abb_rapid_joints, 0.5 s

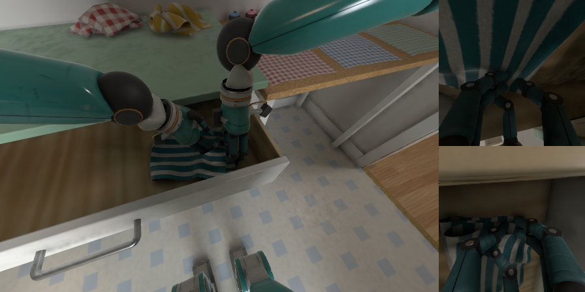R joints 62 38 -84 89 80 -69 -116, 351 -108 696, -23 7 -97, -97 0 23, 11, tips 0 -15 146, 12 13 146, -12 12 146. L joints 68 27 -95 85 56 -27 -97, 414 -70 700, 17 -54 -82, 98 -1 21, 11, tips 0 14 145, 12 -15 147, -12 -13 146. Torso joints 487. Base. Head -17 57. Camera 174 -21 1031, 52 -16 -84, -30 -95 0
T_ROB_R: MoveAbsJ [62.4,38.4,-83.8,89.3,79.7,-68.9,-116.4], vmax, fine, tool0;
T_ROB_R: g_MoveTo 10.6;
T_ROB_R: Set_thumb [0.0,-15.2,145.7];
T_ROB_R: Set_index [11.5,12.7,146.4];
T_ROB_R: Set_middle [-11.5,12.3,146.1];
T_ROB_L: MoveAbsJ [67.5,27.4,-95.1,84.9,55.7,-27.1,-97.3], vmax, fine, tool0;
T_ROB_L: g_MoveTo 11.0;
T_ROB_L: Set_thumb [0.0,13.8,145.5];
T_ROB_L: Set_index [11.5,-15.4,147.3];
T_ROB_L: Set_middle [-11.5,-13.4,146.5];
Set_torso [487.2];
Set_base [0.0,0.0,0.0];
Set_head [-17.3,57.2];

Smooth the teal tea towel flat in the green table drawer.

T_ROB_R: MoveAbsJ [62.3,38.3,-83.9,88.9,79.9,-68.9,-116.7], vmax, fine, tool0;
T_ROB_R: g_MoveTo 13.7;
T_ROB_R: Set_thumb [0.0,-18.5,146.9];
T_ROB_R: Set_index [11.5,13.4,146.3];
T_ROB_R: Set_middle [-11.5,12.6,146.3];
T_ROB_L: MoveAbsJ [68.9,26.0,-96.3,81.2,59.5,-25.3,-100.4], vmax, fine, tool0;
T_ROB_L: Set_thumb [0.0,14.0,145.6];
T_ROB_L: Set_index [11.5,-15.4,148.3];
T_ROB_L: Set_middle [-11.5,-13.3,146.5];
Set_head [-17.4,57.1];
